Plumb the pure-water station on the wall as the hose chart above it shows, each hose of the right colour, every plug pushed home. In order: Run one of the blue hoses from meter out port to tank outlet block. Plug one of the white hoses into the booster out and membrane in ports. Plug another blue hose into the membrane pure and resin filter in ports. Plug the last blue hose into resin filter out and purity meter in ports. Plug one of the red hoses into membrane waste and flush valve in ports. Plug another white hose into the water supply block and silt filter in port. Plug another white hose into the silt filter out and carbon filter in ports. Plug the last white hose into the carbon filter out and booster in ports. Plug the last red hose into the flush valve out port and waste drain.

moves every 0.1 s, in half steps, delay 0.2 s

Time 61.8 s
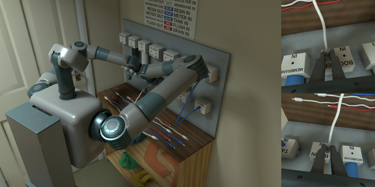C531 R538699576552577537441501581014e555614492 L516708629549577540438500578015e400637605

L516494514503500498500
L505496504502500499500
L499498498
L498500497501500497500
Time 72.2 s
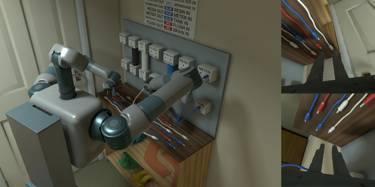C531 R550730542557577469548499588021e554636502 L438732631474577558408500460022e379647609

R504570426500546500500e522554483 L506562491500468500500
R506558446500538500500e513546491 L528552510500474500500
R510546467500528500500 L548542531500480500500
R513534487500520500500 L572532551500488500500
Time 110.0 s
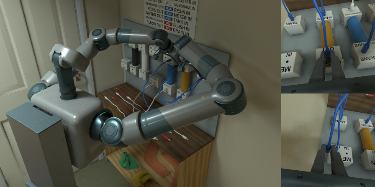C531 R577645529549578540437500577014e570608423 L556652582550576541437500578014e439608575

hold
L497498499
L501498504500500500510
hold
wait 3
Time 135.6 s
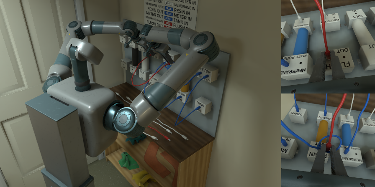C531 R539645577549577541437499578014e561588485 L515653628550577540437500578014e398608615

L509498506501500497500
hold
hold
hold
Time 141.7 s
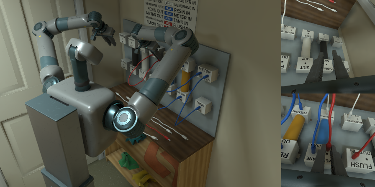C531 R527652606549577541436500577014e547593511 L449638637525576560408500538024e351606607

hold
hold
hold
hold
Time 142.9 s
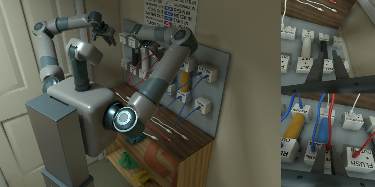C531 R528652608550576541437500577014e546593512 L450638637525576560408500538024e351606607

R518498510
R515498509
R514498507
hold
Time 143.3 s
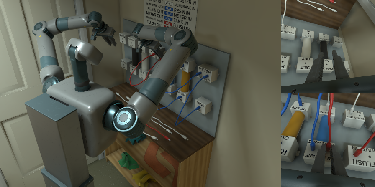C531 R530652609550577540437500578014e546594513 L449638636525576560408500538024e351606607

hold
hold
hold
hold
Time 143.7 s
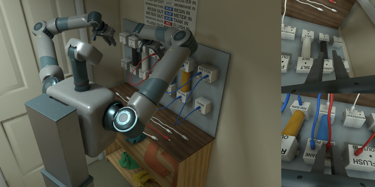C531 R531652610550576540437500578014e546594513 L449638637525576560408500538024e352606607

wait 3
R513498506503500498500
R520498509504500495500
R525496512506500494500
R529496515507500493500
R529496515
R525496512505500497500
R511498502
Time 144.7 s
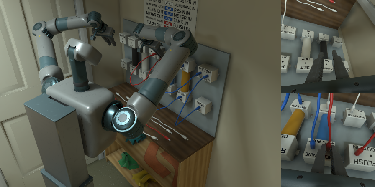C531 R532652611551575541437501577014e546595513 L449638636525576560407500538024e352606607

R499500496502498499500
R497502495502498499500
R494502494
hold
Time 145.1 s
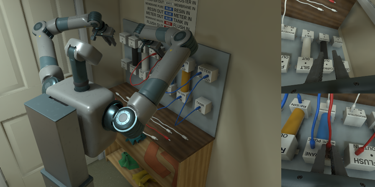C531 R532652611551575542436500577014e547594513 L450638637525576560408500538024e352606608

hold
hold
R499498496
R502498496500500500510
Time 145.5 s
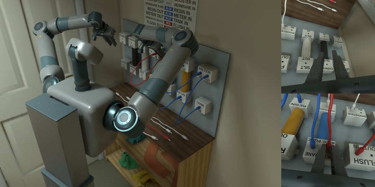C531 R532652611551575542436500577014e547594513 L450638637525576560408500538024e351606607

R503496498
hold
hold
R501498497
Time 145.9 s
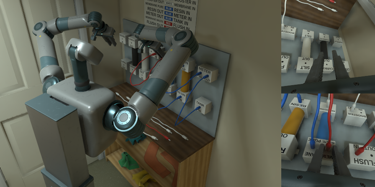C531 R532652611551575542436500577024e546594513 L450638637525576560408500538024e351606607

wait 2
R496488493
R491478487e492486495 L499498496
R480464470500504500500e485474488 L497504495500498500500
R469458449500510500500e480464484 L492514495500494500500
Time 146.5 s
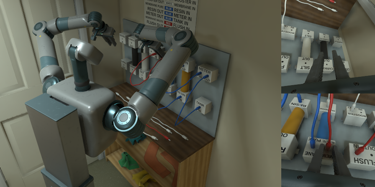C531 R532651611551575542436500577024e546593513 L450638637525576560408500538024e351606607

R454462418500518500500e475458480 L484530494500488500500
R445472393501526502500e470454476 L480542494500482500500
R437482374501532502500e465452475 L476552492501478502500
R432488363498536501497e460450478 L474556493501476502497
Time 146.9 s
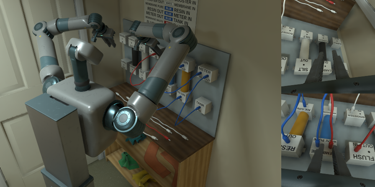C531 R525645600554575538442500582024e543587509 L448642636522576561406500533024e351607608

R429490358498538501500e454450480 L472558490500476500500
R429492358498538501500e446448480 L470560491500476500500
R433498360498538501500e430434466 L469562489500476500500
R438510364498538501500e429438468 L472564490500476500500
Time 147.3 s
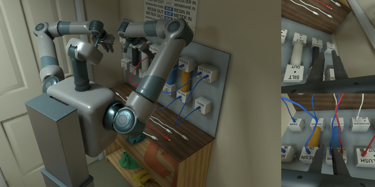C531 R514643579560575528459499591021e536578504 L443652636513576563402500520021e352609609

R459536374498540501500e445456478 L474572489500476500500
R479564387498540501500e467482497 L476584489500476500500
R505594401499540503500e489506517 L480594491498476501500
R519614411499538503500e502520529 L481602493498476501500
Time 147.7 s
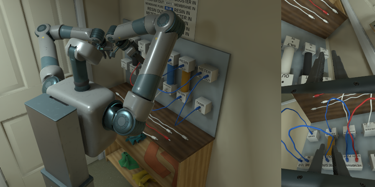C531 R506648559565575515479499598021e526570500 L438663634505576565400501507021e354612611

R527626416499538503500e507530541 L482604490498476501500
R525630417498538501500e508538549 L479606490500476500500
R524632415498538501500e510544556 L479606485500476500500
R522632416499538503500e510552560 L479606485500476500500
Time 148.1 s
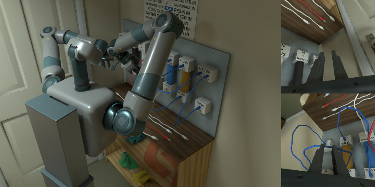C531 R510667546566575501499499600021e527573505 L436680634496577564400500493021e358618615

R520632418499538503500e513558563 L480608484500474500500
R519632419499538503500e513566568 L480608484500474500500
R514634419499538503500e512576571 L482608483500474500500
R513634420499538503500e514584572 L482608483500476500500
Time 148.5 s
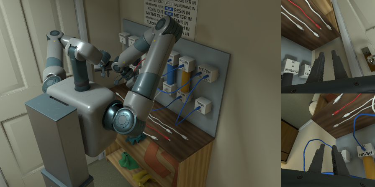C531 R513688534564576487521499598021e528581515 L432698632487576563402500479021e365625620

R508634421501538502500e515592571 L481608481500476500500
R505634420501538502500e517600570 L480610480498476501500
R504634421501538502500e519610566 L481610479500476500500
R502634422499538503500e523618561 L483610478500474500500
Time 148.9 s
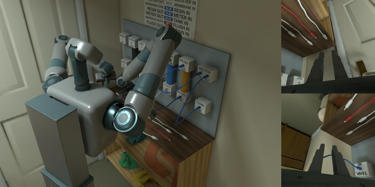C531 R515710521560576474541499591021e529595527 L429716630478576561406500466021e373635623

R501634425499538503500e547640550 L485608477500474500500
R502630434501538502500e582666530 L489606479500476500500
R516616454501532502500e610672500 L503594491500480500500
R534596478501528502500e622660468 L522576507500482500500
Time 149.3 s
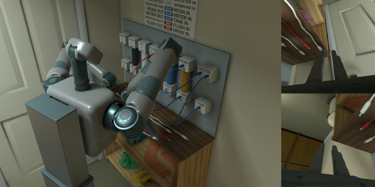C531 R515732510552576462559500581021e535616536 L427734627470576557412500453021e380647626

R559566514501518502500e631630437 L550552532500488500500
R580540543502512499500e626604418 L569532551500492500500
R597522565502508499500e601564420 L585518564500496500500
R604514576502506499500e573530433 L593512570499496498500
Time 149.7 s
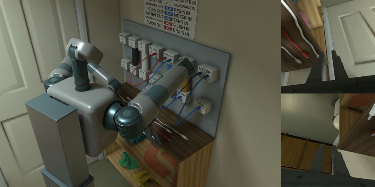C531 R522745510546577455569500572021e555639529 L432744631464576554416499446021e389654626

R607508581500504500500e546504453 L596508574
R607508583500504500500e534496464 L595508577
R608508585e521496477 L597508575502498499500
R608508585502502499500e522518476 L597508575
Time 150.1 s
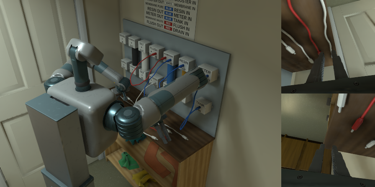C531 R539747523544576453572501570021e565643519 L447746643463577553417499444021e400654626

R604506583502502499500e524528475 L595508572502498499500
R598506577502502499500e516532485 L588506569
R581504562502502499500e509524492 L572504556
R559500547e503516498 L553502542
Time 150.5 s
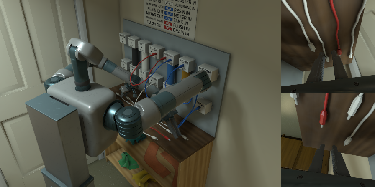C531 R556749536544576452573501568021e569646516 L462748655462576552418499442021e412657624

R535500528e502510499 L531500523
Re500504500 L514498510502500499500
hold
hold
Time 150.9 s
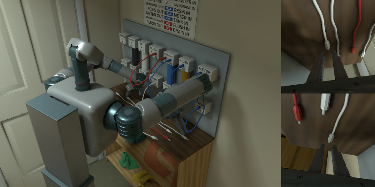C531 R563750542544576452574500568021e569648515 L469749660462576552418499442021e418658622

hold
hold
R499498498501502502500
hold
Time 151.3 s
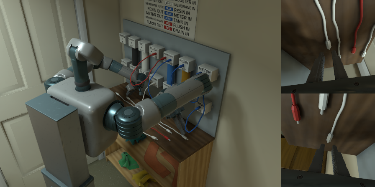C531 R563749542544576453573500568021e569648515 L469749660462576553418500442021e419659622

L498498501
hold
hold
hold
hold
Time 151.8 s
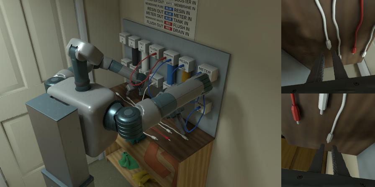C531 R563749542544576453574500568021e570648515 L469749661462576553418500442021e418659622

R498504501 L497506495500498500500
R498514504500502500500 L496516493499496498500
R498524504501504502500 L495526492
R498530504 L496530493499496498500
R499530503 L497532495500496500500
R498530501 L497530495
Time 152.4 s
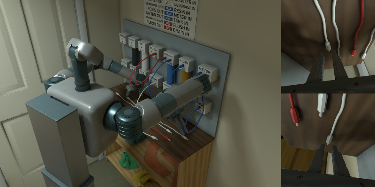C531 R563752543543577452574499567021e569650516 L468752660462577552419500441021e418661622

R500526500 L498526497
R499522498 L499520498
R499514498 L499512498
R499508498
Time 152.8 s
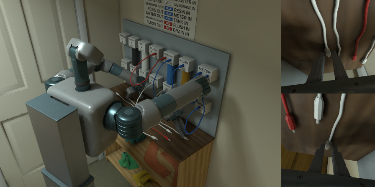C531 R563757543543577452575500566021e568653517 L468757660461577551420500440021e420664621

R499502498
hold
R499498498498500501479 L499498498502500499479
hold
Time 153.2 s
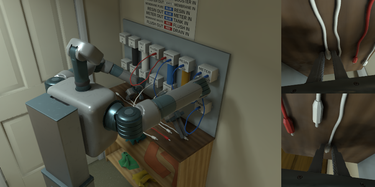C531 R563758543543577452575500566021e568654517 L468758660461577551420500440021e420665621

hold
L499498498500500500500
hold
hold
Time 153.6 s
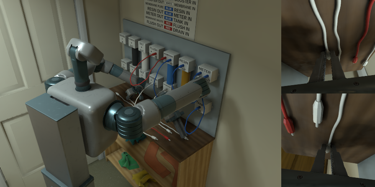C531 R563758543542577452575500566014e568654517 L468758660462577551420500440014e420665621

hold
hold
hold
R497500499
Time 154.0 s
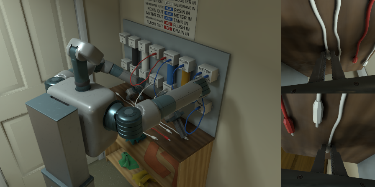C531 R563758543542577452575501566014e568654517 L468758660461577551420500440014e420665621

hold
hold
hold
hold
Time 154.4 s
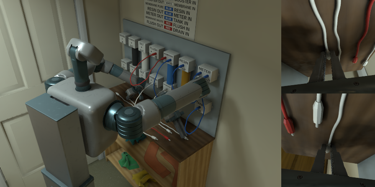C531 R563758544542577452575500566014e568654517 L468758660461577551420500440014e420665621

R496488498 L497488495
R491476494 L492476491
R476460482 L477458479
R458446468502500499500 L460446464500502500500
R435442452502496499500 L435438447499506503500
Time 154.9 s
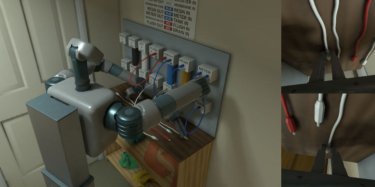C531 R562756543542577452575500567014e568652517 L467755659462577551420500440014e418663622

R419440441504490499500e499452496 L414438434499512503500
R405446435504482499500 L400438427500518507500
R400450434506476501500 L393438419500524507500
R395452434507470500500 L389438417499528510500
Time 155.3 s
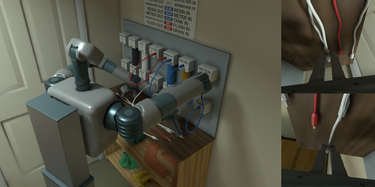C531 R550747535545578456571498570014e569645516 L456746650464576554416500445014e405655625

R394452440507468500500 L390438419500530512500
R396452458507468500500 L399438432500532512500
R402450485507468500500 L408440455500532512500
R413450528509466499500e432464561 L428438492500534512500e412450490
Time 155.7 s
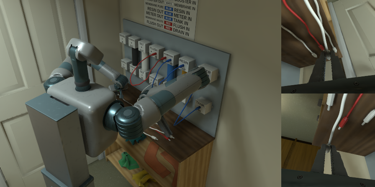C531 R534739526552579468558494581014e564640520 L439736637470574560408496460014e389648626

R423448569509464499500e427458560 L443438525500536512500
R431448602509462499500e422452556 L457436552500536512500
R433446620510462501500 L465438563502536511500
R434446626512462500500 L471438569502536511500
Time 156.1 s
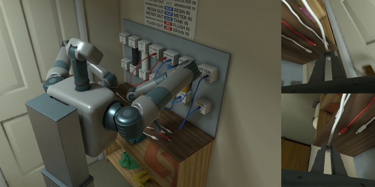C531 R521731534557580483541490591014e553634530 L428727639478573565403490478014e373639624

R434444629512462500500 L474438567504538509500e392494470
R431444628512462500500 L476438566502536511500e387510469
R428442628512464500500 L475440564504536509500e392526465
R425442627512464500500 L475442564504536509500e397520462
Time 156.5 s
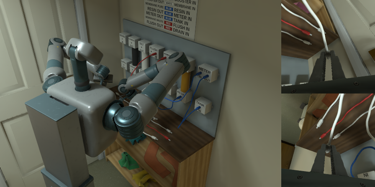C531 R510723555559580499522485597014e541627536 L424717650488572569401485498014e356636620

R424442626512464500500 L475442561504536509500
R422442622512464500500 L478442557504536509500
R421442621513464498500 L478444555502536511500
R418442620512464500500 L479444552502536511500
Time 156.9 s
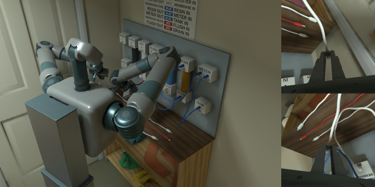C531 R498714576558580515502480598014e530622541 L420709661498570571404479517014e340639613

R418444620512464500500 L482446552504534509500
R428450623512464500500 L495456555504536509500
R441460629513462498500 L516468561502536511500
R462476639514460500500 L546486570502538511500
